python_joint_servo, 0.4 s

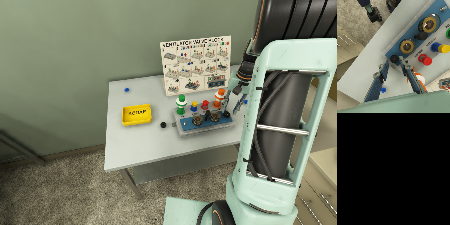R joints -9 27 -24 102 13 54 171, 503 -83 99, -1 0 -100, 20 98 0, 37. Torso joints 327. Base. Camera -2 145 611, 65 8 -75, 13 -99 0
arm.servo_j([-0.161, 0.469, -0.424, 1.782, 0.229, 0.951, 2.982])
arm.gripper.move(0.037)
torso.move(0.327)
base.move(0.000, 0.000, 0.000)

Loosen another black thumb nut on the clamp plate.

arm.servo_j([-0.221, 0.487, -0.497, 1.785, 0.269, 0.947, 3.012])
